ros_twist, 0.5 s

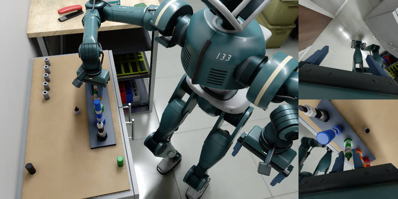R 379 -290 137, 0 0 -100, 47 -88 0, 24. L 298 320 276, 0 0 -100, 0 -100 0, 110. Base. Camera 751 322 939, -48 -43 -77, -70 71 4

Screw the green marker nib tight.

right_twist: {linear: {x: 0.000, y: 0.000, z: 0.000}, angular: {x: 0.00, y: 0.00, z: 2.12}}
right_gripper: {position: 0.024}
left_twist: {linear: {x: 0.000, y: 0.000, z: 0.000}, angular: {x: 0.00, y: 0.00, z: 0.00}}
left_gripper: {position: 0.110}
cmd_vel: {linear: {x: 0.000, y: 0.000}, angular: {z: 0.000}}
